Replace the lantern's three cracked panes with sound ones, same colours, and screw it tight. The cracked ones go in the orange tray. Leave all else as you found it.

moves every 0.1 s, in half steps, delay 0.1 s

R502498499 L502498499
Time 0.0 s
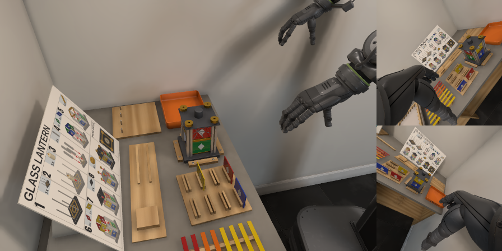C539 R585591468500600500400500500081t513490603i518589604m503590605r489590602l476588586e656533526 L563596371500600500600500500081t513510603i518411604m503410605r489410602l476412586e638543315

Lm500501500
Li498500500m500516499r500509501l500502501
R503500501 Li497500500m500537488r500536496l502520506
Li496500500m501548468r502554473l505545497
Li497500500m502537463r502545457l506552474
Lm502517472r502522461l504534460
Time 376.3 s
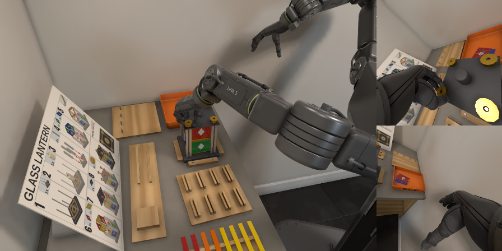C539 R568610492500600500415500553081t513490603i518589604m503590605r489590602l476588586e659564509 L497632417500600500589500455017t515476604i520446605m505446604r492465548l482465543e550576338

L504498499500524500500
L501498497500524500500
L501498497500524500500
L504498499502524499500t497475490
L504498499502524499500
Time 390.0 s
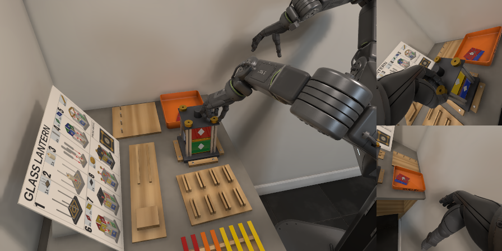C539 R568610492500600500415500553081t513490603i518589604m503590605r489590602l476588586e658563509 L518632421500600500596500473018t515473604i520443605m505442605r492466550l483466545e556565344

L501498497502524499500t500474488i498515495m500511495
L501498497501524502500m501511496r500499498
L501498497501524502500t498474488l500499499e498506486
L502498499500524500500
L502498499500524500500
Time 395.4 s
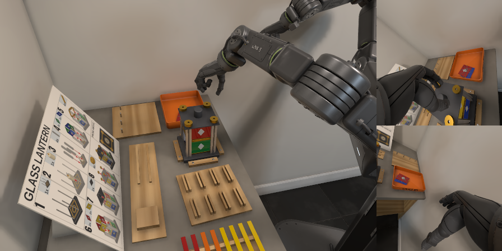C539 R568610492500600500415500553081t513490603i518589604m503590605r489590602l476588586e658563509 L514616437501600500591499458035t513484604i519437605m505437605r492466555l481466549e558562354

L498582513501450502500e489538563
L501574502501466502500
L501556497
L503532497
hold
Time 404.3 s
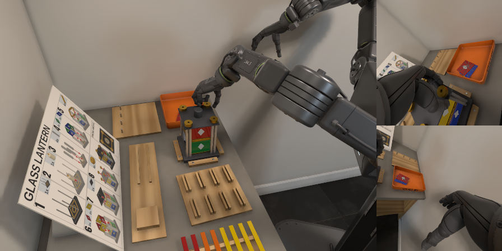C539 R568610492500600500415500553081t513490603i518589604m503590605r489590602l476588586e658563509 L513632441500600500596500471035t512484604i520437606m505437605r491466555l482467550e553572361

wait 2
L501500497t500496501i500504500m500504501
Lt501494500i500504499m500502500
Lt500499500
Lt500496500i500506500m500505500
Lt500497500i500504500
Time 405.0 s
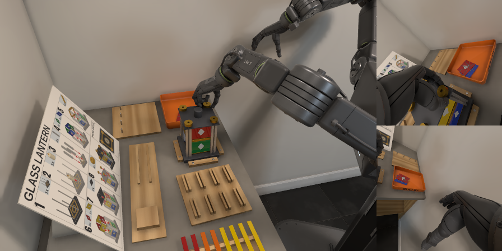C539 R568610492500600500415500553081t513490603i518589604m503590605r489590602l476588586e659564509 L512632441500600500596500471028t513480604i519440605m505440605r491466555l482467550e553572361

hold
Lt500496500i500499500m500505500
Lt500496500m500506500
Lt500499500i500501500m500502499
Lt501488497i499507499m500506497r500500499l501500499
L501500497t502478492i499513497m500512494r500500498l501500498
Lt503472488i498515495m500515493
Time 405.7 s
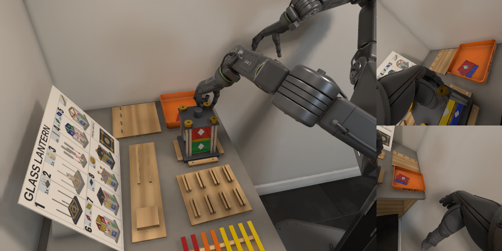C539 R568610492500600500415500553081t513490603i518589604m503590605r489590602l476588586e659564509 L512632441500600500596500471020t513476604i519443605m505445605r491466555l482468549e553572361

L501498497500508500500r500500498l501500498
L501498497500516500500t503472488i498515495m499515493r500500498l501500498
L501498497500522500500r500500498
L501498497500524500500r500500498l500500498
L502498499500524500500m499514494r500500498l500500498
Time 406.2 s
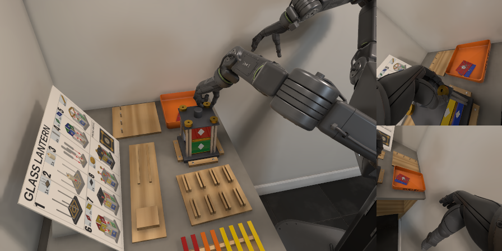C539 R568610492500600500415500553081t513490603i518589604m503590605r489590602l476588586e659564509 L512632440500600500593500463018t514476604i519444605m505447605r491466552l483467547e552573359

L502498499500524500500
L501498497500524500500t501475490i499514496m500512495r500500498l500499498e495506485
L501498497502524499500t501473489r500499498
L502498499500524500500t500472488i498515495m500513494
L502498499500524500500t499472488r500499498l500499499
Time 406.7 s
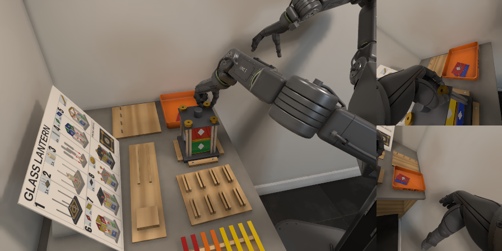C539 R568610492500600500415500553081t513490603i518589604m503590605r489590602l476588586e659564509 L512632440500600500585500447017t516475604i521444605m504448605r492466549l482467544e551574356

L502498499501524502500
L502498499503524501500
L502498499502524499500
L502498499500524500500t496472488m502511495r500499499l500499500
L502498499
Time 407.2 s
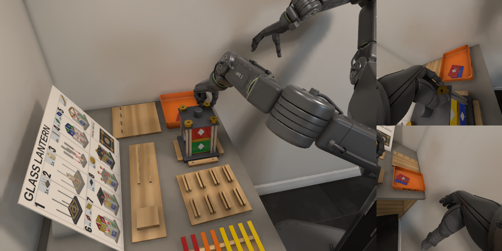C539 R568610491500600500415500553081t513490603i518589604m503590605r489590602l476588586e659564509 L512632440500600500574500433016t518475604i520444605m503449605r492465547l482466543e549577352

Lt494473488
hold
Lt493472488
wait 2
L502498499500500500500t492472488
hold
Lt491472487m500510495
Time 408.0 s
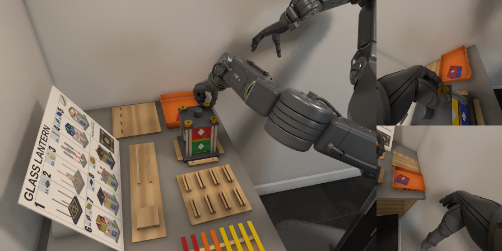C539 R568610491500600500415500553081t513490603i518589604m503590605r489590602l476588586e659564509 L512632440500600500571500429017t518476604i520444605m505449605r492464547l482465543e549578351

hold
Lt495483494i499509497m500506497
Lt500497500i500502500m500502500
Lt501501500i500499500m500499500
Lt501501500i500498500
Lt500501500i500498500m500498500
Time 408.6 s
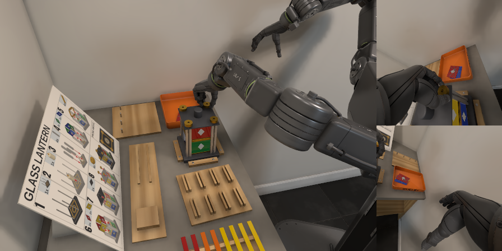C539 R568610492500600500415500553081t513490603i518589604m503590605r489590602l476588586e659564509 L512632440500600500571500430019t518478605i520444606m505448605r492464547l482465543e549578352

L503500497t499502500i500497500m500498500
Lt498507500i500493500m500491500r500500501l500501502
Lt496507500i500494500m501489500r500501503
Lt496505500i500497500r500502506l501502505
Lt497501500m500497500r500501504l500500503
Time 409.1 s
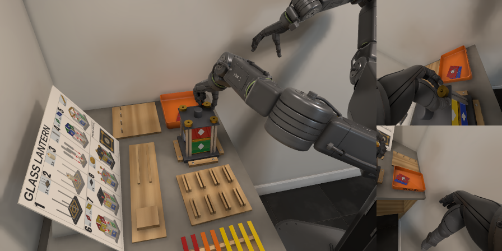C539 R568610492500600500415500553081t513490603i518589604m503590605r489590602l476588586e659564509 L512632441500600500571500429035t516484605i520436606m505437606r492465549l481466545e549578352

Ll500500503
L501498497r500500502l500500501
Lt499500500m500501500l500500501
Ll500500501
Lr500500502
Ll501501502
L501492497r500500502
L504480499
L504458499500496500500
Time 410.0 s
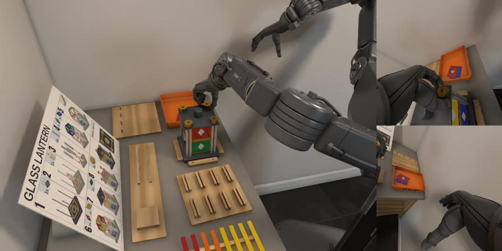C539 R568610492500600500415500553081t513490603i518589604m503590605r489590602l476588586e659564509 L512632440500600500571500429035t513485605i520437606m505437606r492466555l482467550e549578351

L505428496500484500500
L504412488500470500500
L508420474500462500500e529446499
L513446456500458500500
L519482431500454500500
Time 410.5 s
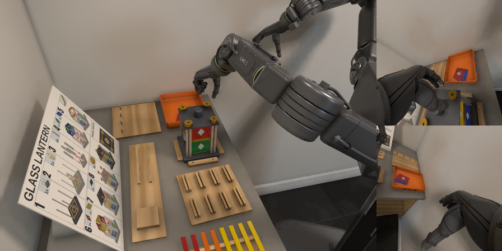C539 R568610492500600500415500553081t513490603i518589604m503590605r489590602l476588586e659564509 L512619439500600500580500440035t513485605i520437606m505437606r492466556l482467550e552571352

L523512415500454500500
L522536413500458500500
L519552429500468500500e508492461
L514566453500480500500e498504480
L508570474e492514494
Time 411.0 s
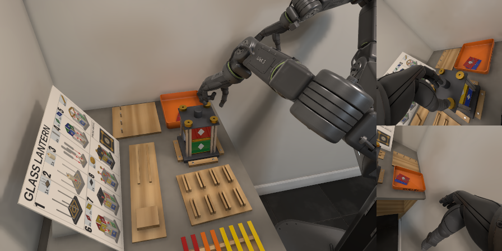C539 R568610491500600500415500553081t513490603i518589604m503590605r489590602l476588586e658564509 L516621424500600500595500467035t513485605i520437606m505437606r492466556l482467550e556565342

L504558488
L503540495
hold
L503506497
hold
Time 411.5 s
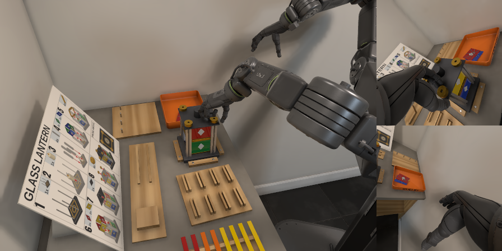C539 R568610492500600499415500553081t513490603i518589604m503590605r489590602l476588586e659564509 L517632421500600500596500471035t513485605i520437606m505437606r492466556l482467550e555567342

L501500497
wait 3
L501498497t500496500i500504500m500504500
L499498498t500493499i500504499m500504499r500500499l500500499
Lt500497500i500503500m500502500r500501500l500500499
Lt500495500i500505500m500505500l500500499
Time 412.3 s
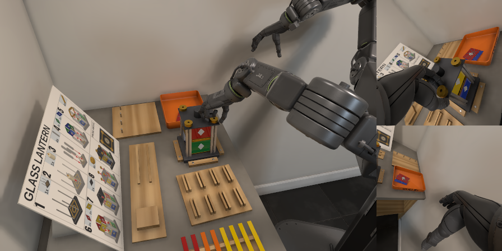C539 R568610492500600500415500553081t513490603i518589604m503590605r489590602l476588586e659564509 L517632421500600500596500471028t513480604i520440605m505440605r492466555l482467550e554568342

Lt500496500l500500501
Lt500495500i500505500m500505500l500500501
Lt499500500i500506500m500505500r500499500
Lt500495499i500503499m500503499
Lt501483494i499508497m500508496r500499498l500500498
Lt503472489i498512495m500512494l501500498
Lt503471488i498514495m500513494r500500497
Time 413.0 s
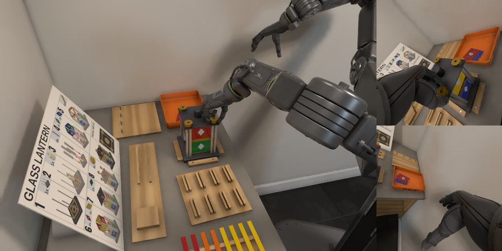C539 R568610492500600500415500553081t513490603i518589604m503590605r489590602l476588586e659564509 L517632421500600500596500471020t513477605i520445605m505445605r492466555l482467550e554568342

L501498497500502500500i498515495m499513494l501500498
L501498497500508500500r500500498
L502498499500516500500r500500498l500500498
L501498497500520500500r500500498l500500498
L501498497500524500500
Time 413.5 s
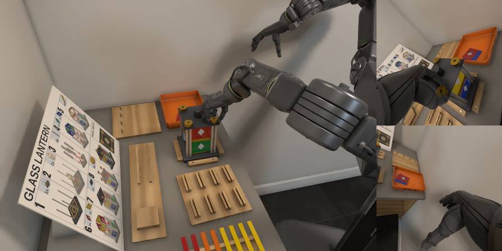C539 R568610492500600500415500553081t513490603i518589604m503590605r489590602l476588586e659564509 L517633421500600500595500468017t514475604i521445605m504446604r492466552l483467547e554568341

L501498497500524500500m501512495r500500498l500500498
L502498499502524499500
L502498499502524499500
L502498499500524500500t498472488i497515495r500499498l500499499
L504498501500526500500
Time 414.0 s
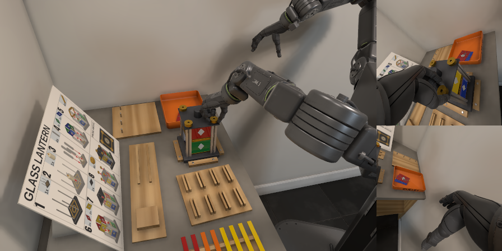C539 R568610491500600500415500553081t513490603i518589604m503590605r489590602l476588586e659564509 L517633421500600500588500452017t517476604i521445605m505447604r492466549l482467545e553571337

L504498501500526500500e498508486
L504498501500526500500
L504498499500524500500t496472488r499499499l500499499
L502498499500524500500
L501498497502522499500
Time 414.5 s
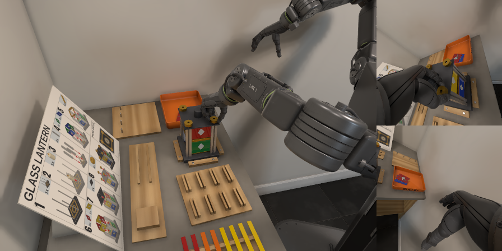C539 R568610492500600500415500553081t513490603i518589604m503590605r489590602l476588586e659564509 L517632421500600500577500437017t517475604i521446605m505446605r492465548l482466544e553572334

L501498497502516499500t494473488
hold
hold
L502498499500502500500
hold
hold
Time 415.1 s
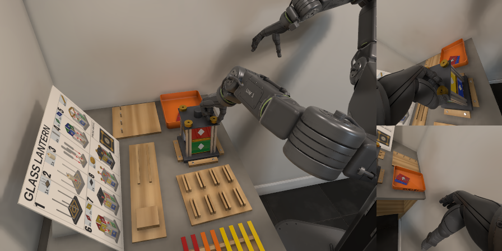C539 R568610492500600500415500553081t513490603i518589604m503590605r489590602l476588586e659564509 L517632421500600500571500429017t515476604i521446605m505446605r491464547l482465543e552575332

hold
L502498499500508500500
L502498499501514502500
L502498499501520502500t495472488
L502498499500520500500
L502498499500522500500
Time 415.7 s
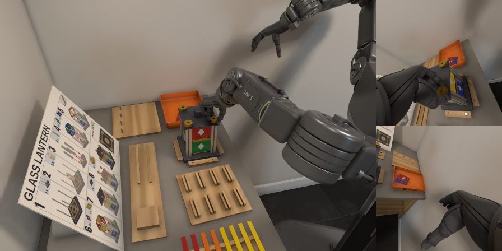C539 R568610491500600500415500553081t513490603i518589604m503590605r489590602l476588586e659564509 L517632421500600500565500424017t515476604i521446605m505446605r491464547l482465543e551576331

L502498499500522500500
L502498499500522500500
L502498499500520500500
hold
Lt494472488m500510496
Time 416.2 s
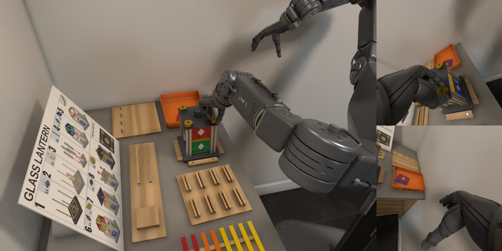C539 R568610491500600500415500553081t513490603i518589604m503590605r489590602l476588586e659564509 L517632421500600500553500415017t515476604i521446605m505447605r491464547l482465543e550579330

L504498499500504500500
hold
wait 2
Lt495485495i499508498m500505498
Lt501500500i500501500m500501500
Lt500501500i500499500m500499500
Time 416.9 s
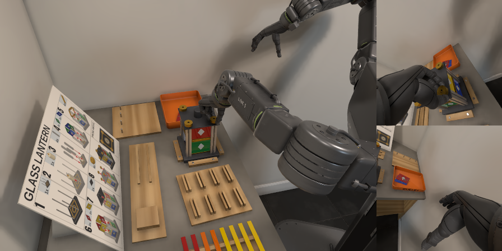C539 R568610492500600500415500553081t513490603i518589604m503590605r489590602l476588586e659564509 L517632421500600500552500414018t515476604i521445606m504447605r491464547l482465543e550580329

Lt500501500i500499500m500498500
Lt499501500i500498500m500498500
Lt499502500i500497500m500497500
Lt498508500i500493500m501492500r500500502l500500502
Lt498507500i499494500m501491500r500501503l500501503
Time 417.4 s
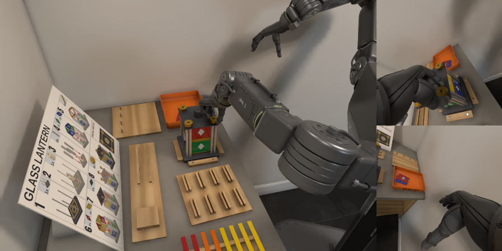C539 R568610492500600500415500553081t513490603i518589604m503590605r489590602l476588586e659564509 L517632421500600500551500414024t515479605i521442606m504443605r491464547l482465543e550580329

Lt498505500m501495500r500502504l500502505
Lr500501505
Lt499500500l500500502
Lr500499503l501500501
Lr500500502l501500501
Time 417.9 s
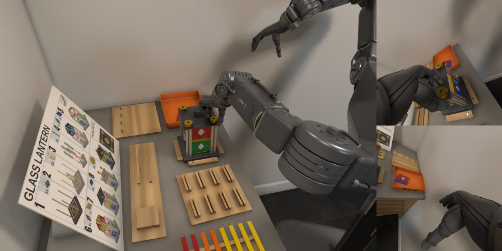C539 R568610492500600500415500553081t513490603i518589604m503590605r489590602l476588586e659564509 L517632421500600500551500414036t513485605i520436606m505436605r491466554l481467548e550580329

hold
Ll500500501
Lr500500501l500500501
L501492497e503490503
L501478497e505488503
L504456499500498500500t500505500i500495500m500495500e509480501
L510430499t500511500i500489500m500489500e513474500
L524414496t500512500i500489500m500489500e518466496
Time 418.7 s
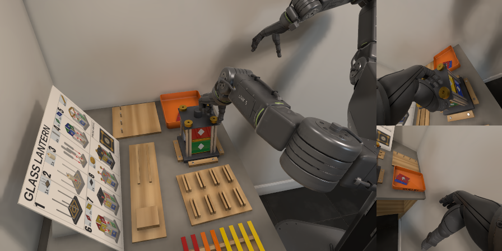C539 R568610492500600500415500553081t513490603i518589604m503590605r489590602l476588586e659564509 L517629421500600500551500414037t513486605i520436606m505436605r491466555l482467550e551578329

L546414493t500508500e522462491
L571426492e528458482
L594438490e531458479
L598454491e531462479
L587466490e526468483
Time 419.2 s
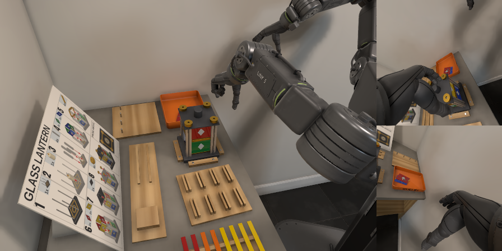C539 R568610492500600500415500553081t513490603i518589604m503590605r489590602l476588586e659564509 L527613420500600500552500415059t513497605i520425606m505425605r491466555l482467550e556569327

L565484493
L541502495
L520512498
hold
L503504497
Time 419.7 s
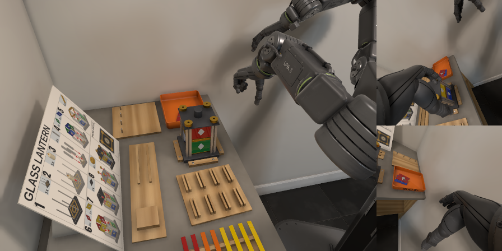C539 R568610492500600500415500553081t513490603i518589604m503590605r489590602l476588586e658563509 L540610419500600500552500415060t513497605i520425606m505425605r491466555l482467550e560565324

L503500497
hold
hold
hold
hold
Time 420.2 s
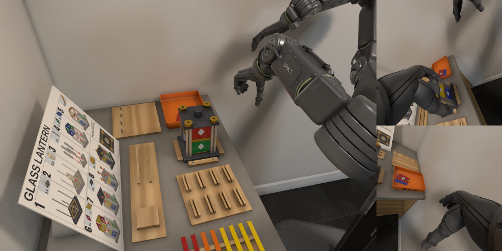C539 R568610492500600500415500553081t513490603i518589604m503590605r489590602l476588586e658563509 L541611419500600500552500415060t513497605i520425606m505425605r491466555l482467550e560565324

hold
hold
hold
hold
hold
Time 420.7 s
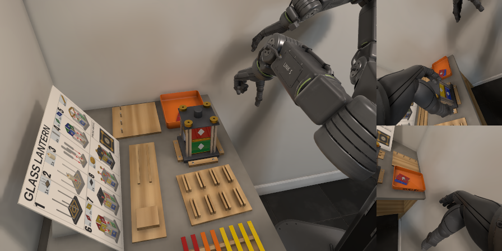C539 R568610492500600500415500553081t513490603i518589604m503590605r489590602l476588586e658563509 L541611419500600500552500415060t513497605i520425606m505425605r491466555l482467550e560565324

done
